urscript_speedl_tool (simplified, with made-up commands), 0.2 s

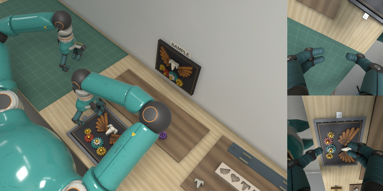R -174 949 618, 1 100 0, 71 0 70, 60, tips 0 -39 137, 12 38 138, -12 38 139. L -279 906 872, 1 100 -1, -37 -1 -93, 49, tips 0 34 131, 12 -33 131, -12 -33 131. Base. Camera 1074, 3 79 61, 100 -4 0

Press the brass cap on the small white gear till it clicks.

right: speedl(in_tool([0.007, 0.003, -0.006, 0.00, 0.00, 0.00]), a=5)
right: rq_move(133)
right: set_thumb([0.000, 0.000, 0.000])
right: set_index([0.000, 0.000, 0.000])
right: set_middle([0.000, 0.000, 0.000])
left: speedl(in_tool([0.000, 0.000, 0.000, 0.00, 0.00, 0.00]), a=5)
left: rq_move(154)
left: set_thumb([0.000, 0.000, 0.000])
left: set_index([0.000, 0.000, 0.000])
left: set_middle([0.000, 0.000, 0.000])
set_base([0.000, 0.000, 0.00])
